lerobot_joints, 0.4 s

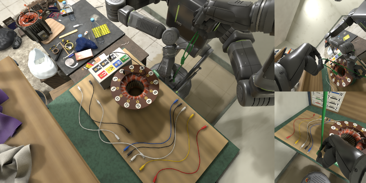R joints 101 7 -90 115 -119 69 -63, 342 169 170, -21 45 -87, 97 17 -15, 0, tips 17 34 107, 18 56 109, 7 43 74, -10 40 66, -21 39 60. L joints 104 41 -26 91 119 -100 -20, 361 175 516, 26 -33 -91, 4 94 -33, 0, tips 18 -40 106, 19 -51 107, 7 -45 63, -10 -43 56, -22 -42 51. Torso joints 261. Base. Camera 687 294 832, -23 -29 -93, -74 67 -2
{"right_j1.pos": 101.0, "right_j2.pos": 7.4, "right_j3.pos": -90.4, "right_j4.pos": 115.4, "right_j5.pos": -118.6, "right_j6.pos": 69.5, "right_j7.pos": -63.3, "right_grip.pos": 0, "right_thumb_x.pos": 17.1, "right_thumb_y.pos": 34.2, "right_thumb_z.pos": 107.1, "right_index_x.pos": 18.4, "right_index_y.pos": 55.8, "right_index_z.pos": 109.0, "right_middle_x.pos": 6.5, "right_middle_y.pos": 43.2, "right_middle_z.pos": 74.1, "right_ring_x.pos": -9.8, "right_ring_y.pos": 40.1, "right_ring_z.pos": 66.1, "right_little_x.pos": -20.8, "right_little_y.pos": 38.9, "right_little_z.pos": 59.9, "left_j1.pos": 103.6, "left_j2.pos": 40.8, "left_j3.pos": -26.5, "left_j4.pos": 91.5, "left_j5.pos": 118.9, "left_j6.pos": -99.9, "left_j7.pos": -19.7, "left_grip.pos": 0, "left_thumb_x.pos": 18.3, "left_thumb_y.pos": -40.3, "left_thumb_z.pos": 106.3, "left_index_x.pos": 19.3, "left_index_y.pos": -50.9, "left_index_z.pos": 107.3, "left_middle_x.pos": 6.8, "left_middle_y.pos": -44.7, "left_middle_z.pos": 62.5, "left_ring_x.pos": -10.0, "left_ring_y.pos": -43.0, "left_ring_z.pos": 55.9, "left_little_x.pos": -21.8, "left_little_y.pos": -41.7, "left_little_z.pos": 51.1, "t1.pos": 260.9, "forward.pos": 0.0, "left.pos": 0.0, "turn_left.pos": 0.0}

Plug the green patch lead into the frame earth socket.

{"right_j1.pos": 101.0, "right_j2.pos": 7.4, "right_j3.pos": -90.4, "right_j4.pos": 115.4, "right_j5.pos": -118.6, "right_j6.pos": 69.5, "right_j7.pos": -63.3, "right_grip.pos": 0, "right_thumb_x.pos": 19.7, "right_thumb_y.pos": 50.9, "right_thumb_z.pos": 96.5, "right_index_x.pos": 21.5, "right_index_y.pos": 41.6, "right_index_z.pos": 97.8, "right_middle_x.pos": 6.5, "right_middle_y.pos": 43.2, "right_middle_z.pos": 71.1, "right_ring_x.pos": -9.9, "right_ring_y.pos": 40.2, "right_ring_z.pos": 63.1, "right_little_x.pos": -20.9, "right_little_y.pos": 38.9, "right_little_z.pos": 56.8, "left_j1.pos": 103.6, "left_j2.pos": 40.8, "left_j3.pos": -26.5, "left_j4.pos": 91.4, "left_j5.pos": 118.9, "left_j6.pos": -99.9, "left_j7.pos": -19.7, "left_grip.pos": 0, "left_thumb_x.pos": 19.7, "left_thumb_y.pos": -57.2, "left_thumb_z.pos": 94.4, "left_index_x.pos": 23.0, "left_index_y.pos": -35.0, "left_index_z.pos": 95.5, "left_middle_x.pos": 6.8, "left_middle_y.pos": -44.7, "left_middle_z.pos": 62.5, "left_ring_x.pos": -10.1, "left_ring_y.pos": -43.3, "left_ring_z.pos": 55.7, "left_little_x.pos": -21.2, "left_little_y.pos": -41.0, "left_little_z.pos": 51.3, "t1.pos": 260.9, "forward.pos": 0.0, "left.pos": 0.1, "turn_left.pos": 0.0}
